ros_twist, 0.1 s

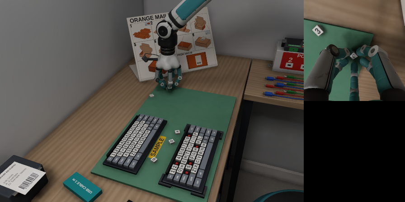R 728 1 34, -1 0 -100, -58 -81 0, 27, tips 0 -21 147, 20 -6 147, 13 18 146, -13 17 147, -21 -7 146. Camera 269 909 625, 43 -71 -55, -87 -49 -4

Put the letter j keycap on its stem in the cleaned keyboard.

twist: {linear: {x: 0.001, y: 0.001, z: -0.031}, angular: {x: 0.00, y: 0.00, z: -0.03}}
gripper: {position: 0.017}
thumb: {thumb_x: 0.000, thumb_y: 0.010, thumb_z: 0.000}
index: {index_x: 0.000, index_y: 0.000, index_z: 0.000}
middle: {middle_x: 0.000, middle_y: 0.000, middle_z: 0.000}
ring: {ring_x: 0.000, ring_y: 0.000, ring_z: 0.000}
little: {little_x: 0.010, little_y: 0.006, little_z: 0.000}
